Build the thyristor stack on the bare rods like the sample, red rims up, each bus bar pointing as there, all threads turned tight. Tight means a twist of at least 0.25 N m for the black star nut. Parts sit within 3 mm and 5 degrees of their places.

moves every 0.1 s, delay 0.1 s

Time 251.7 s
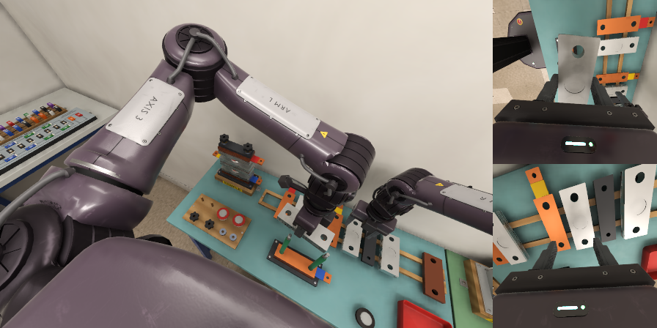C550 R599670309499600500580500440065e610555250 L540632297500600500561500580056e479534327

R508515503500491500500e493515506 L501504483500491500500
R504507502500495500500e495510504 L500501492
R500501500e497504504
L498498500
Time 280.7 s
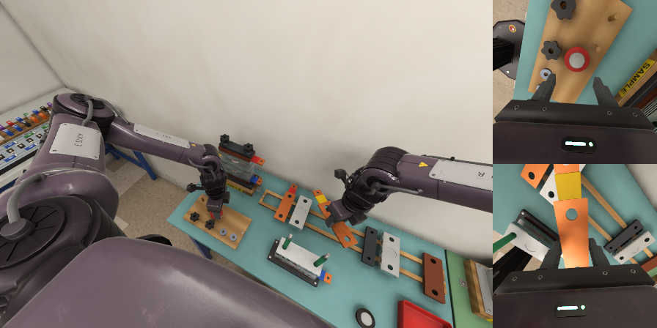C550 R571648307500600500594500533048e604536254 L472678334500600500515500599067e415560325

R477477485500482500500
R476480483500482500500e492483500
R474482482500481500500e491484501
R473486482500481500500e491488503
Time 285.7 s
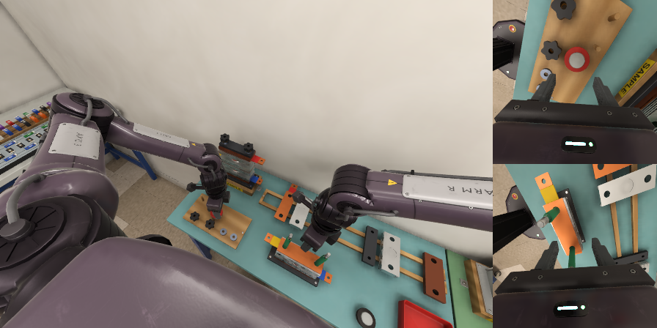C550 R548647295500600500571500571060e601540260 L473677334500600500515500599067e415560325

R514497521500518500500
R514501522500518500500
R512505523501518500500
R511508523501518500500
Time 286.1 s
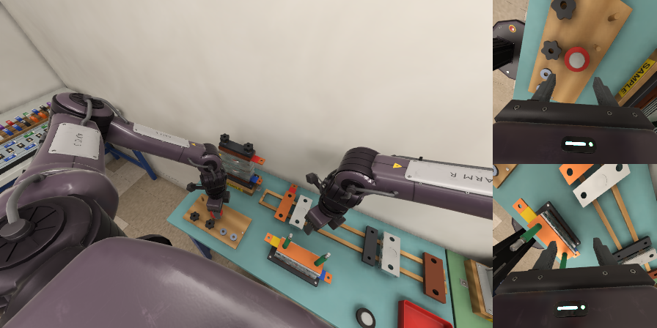C550 R555647306500600500588500548065e601541259 L473677334500600500515500599067e415560325

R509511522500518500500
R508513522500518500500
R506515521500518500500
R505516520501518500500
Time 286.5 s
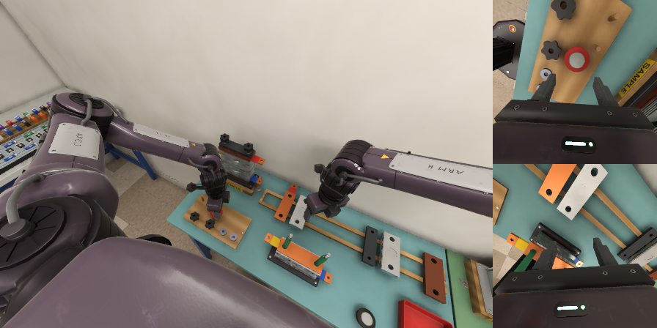C550 R558652316500600500598500521065e598547263 L473677334500600500515500599067e415560325

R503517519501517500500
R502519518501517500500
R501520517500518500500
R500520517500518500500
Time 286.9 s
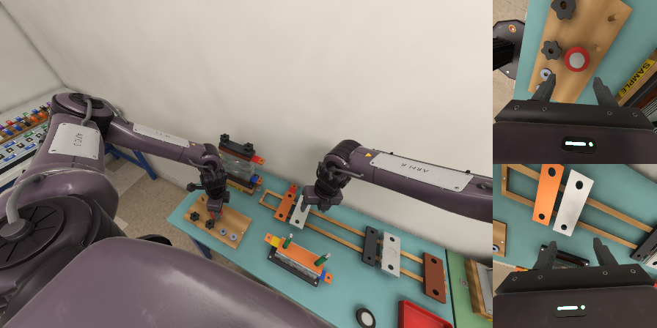C550 R560661325500600500600500494065e593555267 L473677334500600500515500599067e415560325

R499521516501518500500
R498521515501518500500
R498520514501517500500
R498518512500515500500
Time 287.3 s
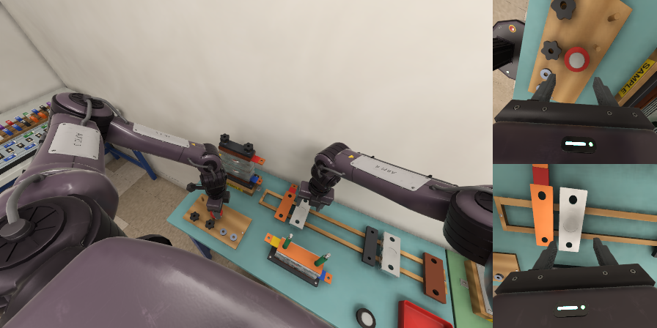C550 R559670333500600500594500467065e585564271 L473677334500600500515500599067e415560325

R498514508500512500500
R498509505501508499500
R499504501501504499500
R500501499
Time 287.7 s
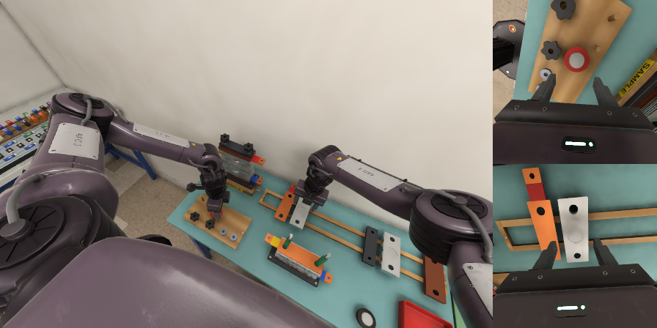C550 R558676337500600500588500452065e577570273 L473677334500600500515500599067e415560324

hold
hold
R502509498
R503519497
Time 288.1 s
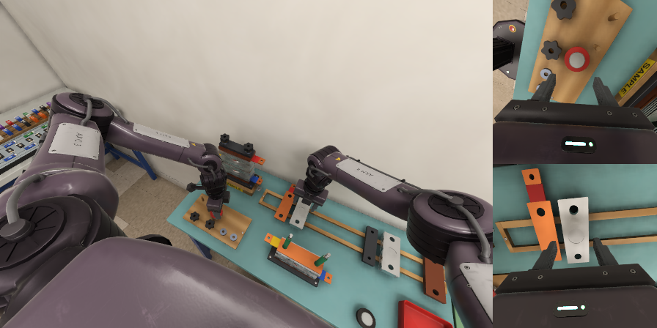C550 R558678337500600500587500451065e575572274 L473677334500600500515500599067e415560325

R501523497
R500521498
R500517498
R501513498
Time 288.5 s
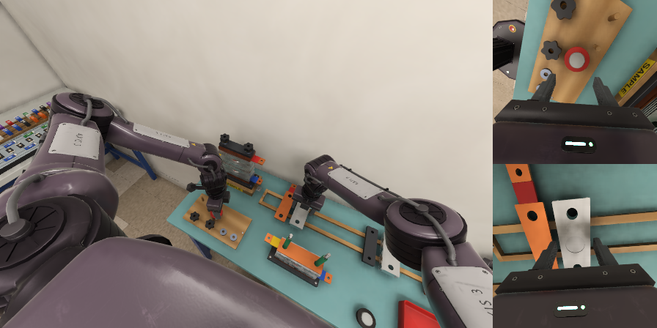C550 R559687337500600500587500452065e570577273 L473677334500600500515500599067e415560324

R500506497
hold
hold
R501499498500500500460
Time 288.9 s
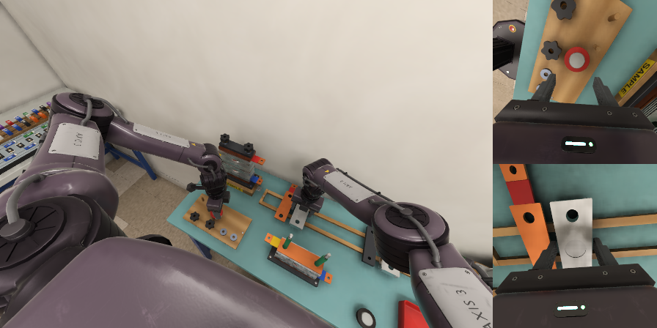C550 R559690337500600500588500452065e566580273 L473677334500600500515500599067e415560325

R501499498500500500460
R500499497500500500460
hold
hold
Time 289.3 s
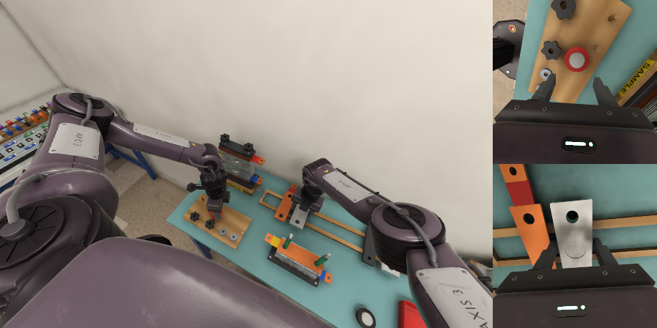C550 R559690337500600500587500452061e565581273 L473677334500600500515500599067e415560325

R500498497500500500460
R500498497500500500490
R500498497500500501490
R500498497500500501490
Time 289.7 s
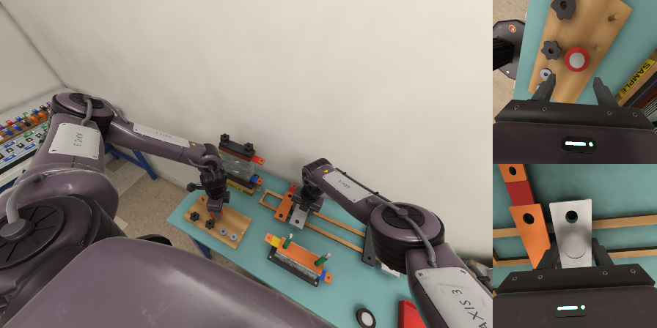C550 R559690337500600500588500452056e565581273 L473677334500600500515500599067e415560325

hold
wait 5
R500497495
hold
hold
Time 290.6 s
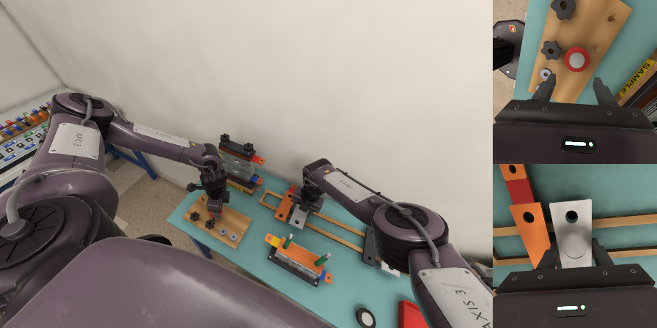C550 R558690336500600500588500452056e566581273 L473677334500600500515500599067e415560324

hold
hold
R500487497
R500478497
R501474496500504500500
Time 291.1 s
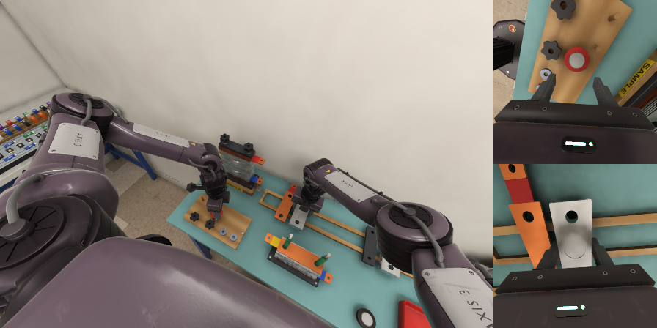C550 R558687336500600500588500452056e571577273 L473677334500600500515500599067e415560324

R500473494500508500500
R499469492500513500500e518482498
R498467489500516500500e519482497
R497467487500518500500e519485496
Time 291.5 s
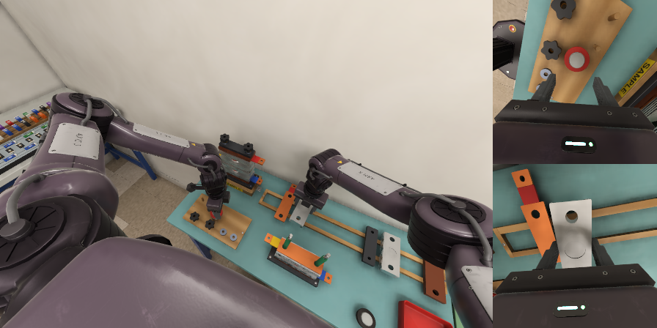C550 R558677335500600500581500441056e578572272 L473677334500600500515500599067e415560324

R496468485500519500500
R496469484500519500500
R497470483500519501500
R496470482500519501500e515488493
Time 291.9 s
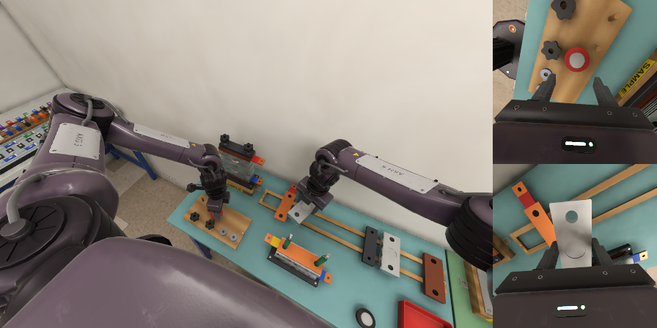C550 R556664329501600501561500421056e588566268 L473677334500600500515500599067e415560324

R496470481500518500500e512481495
R495470481500518500500e510476496
R495472480500519500500e509473495
R495473478499519500500e507473495
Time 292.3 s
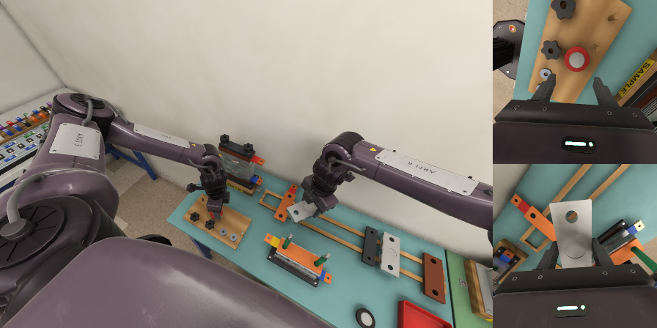C550 R554651322500600501536501407056e595558265 L472677334500600500515500599067e415560325

R494473477499519501500e506472494
R495475476500519501500e505471493
R494477475500519500500e505472492
R494479473500519500500e503473492
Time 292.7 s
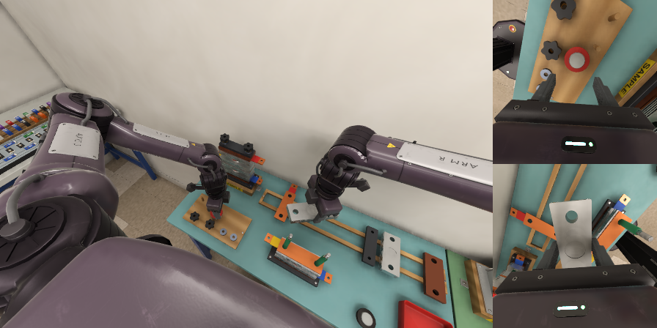C550 R552640312500600501507501400056e600545261 L473677334500600500515500599067e415560324

R493481471500519500500e503476491
R493485470500519500500e506486490
R492489469500518501500e505490491
R492496469499518501500e504491493
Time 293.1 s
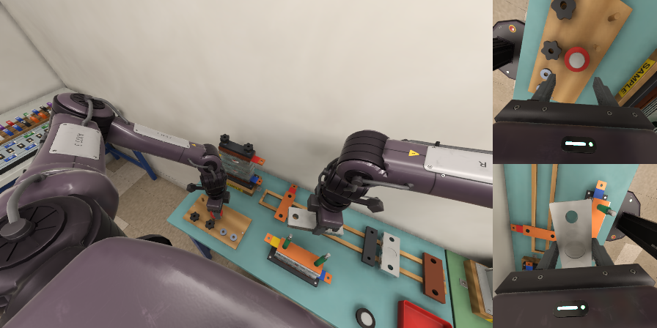C550 R549632300501600501478501402056e602535257 L473677334500600500515500599067e415560325

R493502471499517501500e502497496
R495505477500513500500
R497504485500509500500
R498502492
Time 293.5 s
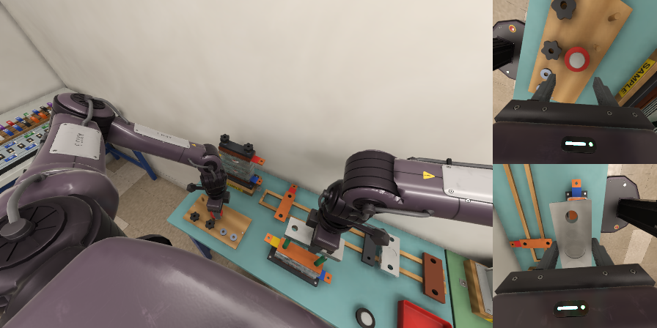C550 R546633289500600500455500411056e604534255 L473678334500600500515500599067e415560325

hold
hold
hold
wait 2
R501499500
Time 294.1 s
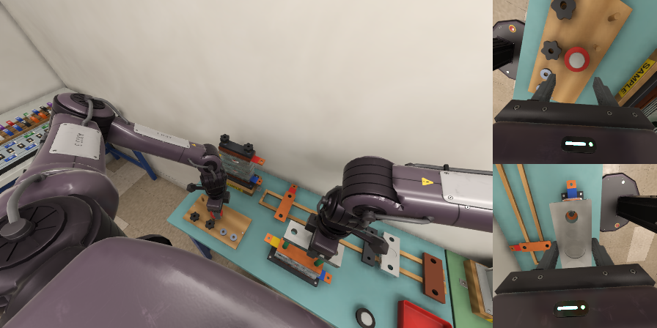C550 R545634287500600500452500412056e604535255 L473678334500600500515500599067e415560325

hold
hold
hold
R499502499 L499499499500505500500
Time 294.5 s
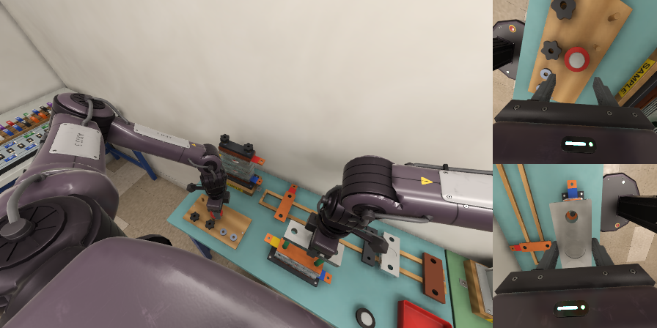C550 R545634287500600500452500412056e604535255 L473678334500600500515500599067e415560325

R499506499 L497498500500510500500
R499509499 L496498501501513500500
R500511499 L496498500501516500500e496504497
R500516498 L495499500500518500500
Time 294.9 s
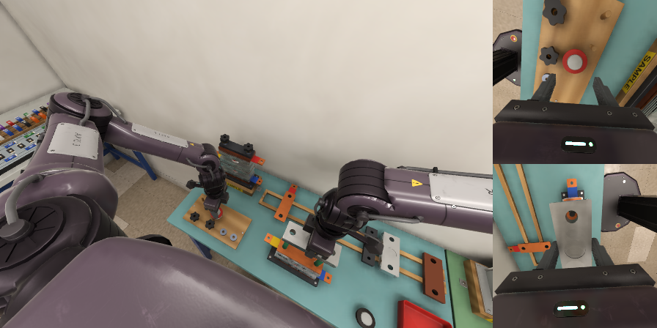C550 R545638288500600500452500412056e603537256 L471677335500600500531500595067e414560324

R501520498501501500500 L494499500500518500500
R500518499 L495499502500518500500
R500515499500500500500 L496500501500518500500
R501522498e496512506 L496501501500517500500
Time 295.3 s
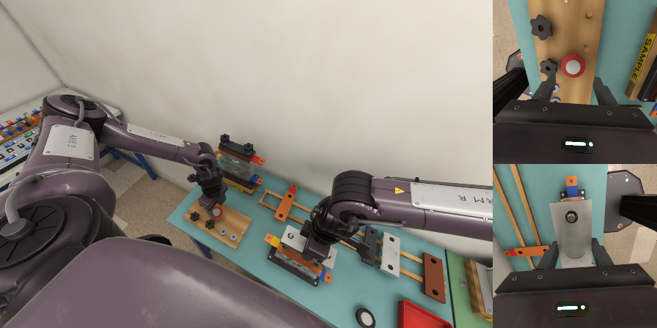C550 R545647288500600500451500413056e603542258 L469677336500600500556500583067e412560323

R500531498e494516508 L496502500501518500500
R500533498 L496503500501518500500e498505498
R500530499 L496504500500518501500
R501522499 L497504499500517501500
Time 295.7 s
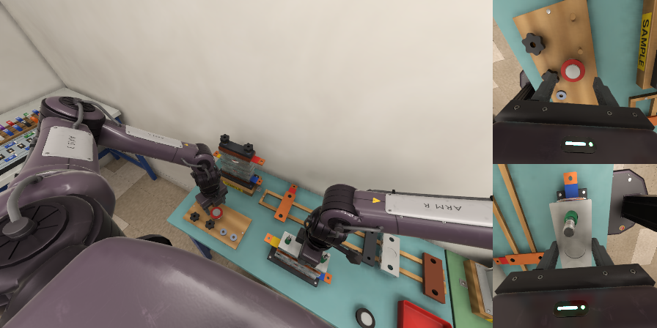C550 R545661288500600500451500413056e601549261 L467679336500600500577500564067e411561322

R501515498500500500512 L499504499500517500500
R501507498 L499504499500516500500
L500504499500514500500
L500506499500509500500
